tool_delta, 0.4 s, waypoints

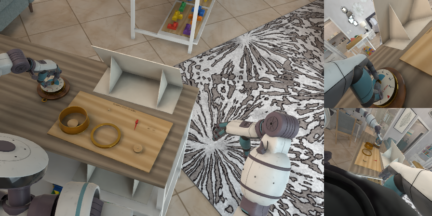R 325 1060 724, -1 100 0, -74 -1 67, 119, tips 21 -14 152, 30 130 154, 6 130 154. L -474 1242 1200, 2 100 5, -59 5 -81, 4, tips 24 -40 133, 27 -73 136, 9 -56 79. Base. Camera 2143, 4 76 65, 100 -6 0

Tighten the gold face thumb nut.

R500500500t500500500i500500500m500500500 L500498501501505556497t501491496i501509496m500500500 B500500500
